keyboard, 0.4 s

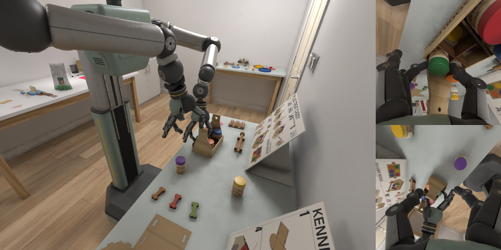R 17 340 548, 28 95 13, -96 29 -2, 64, tips 0 -41 145, 23 102 130, 0 40 146, -23 102 130. L 70 491 694, 2 95 -32, 100 1 9, 41, tips 0 31 145, 23 -78 145, 0 -28 146, -23 -78 145. Base. Camera 566, 1 51 86, 100 -2 0

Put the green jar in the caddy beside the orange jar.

R> a25 f48 s2 k14 q29 l3 z2 L> r37 w1 z11 thumb 0 6 0 index 0 -13 -7 middle 0 -6 0 ring 0 -13 -7
